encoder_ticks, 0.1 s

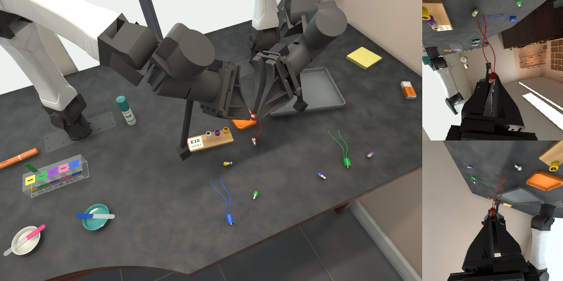R joints 43 4 108 16 58 -57, 354 61 164, 11 84 -52, -86 -18 -48, 9. L joints 13 -15 141 -6 30 -50, 355 96 150, 22 -94 -24, 91 12 39, 13. Camera 646 -129 574, -54 21 -82, 44 90 -6
2542,2099,3278,2226,2705,1398,9,2199,1872,3651,1977,2388,1485,13

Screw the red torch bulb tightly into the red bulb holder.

2521,2132,3225,2252,2686,1670,8,2199,1872,3651,1977,2388,1485,9
